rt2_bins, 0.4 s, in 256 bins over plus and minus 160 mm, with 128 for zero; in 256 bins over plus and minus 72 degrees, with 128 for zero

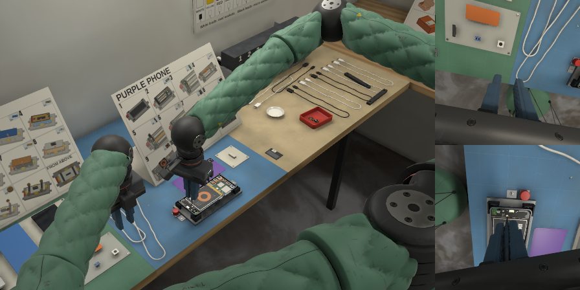R 650 235 77, 0 0 -100, 93 36 0, 9. L 630 450 141, 0 0 -100, 7 -100 0, 20. Base. Camera -92 758 994, 59 -49 -64, -64 -77 0

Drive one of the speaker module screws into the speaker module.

0 126 128 128 129 128 46 254 128 128 128 128 128 128 209 128 128 128
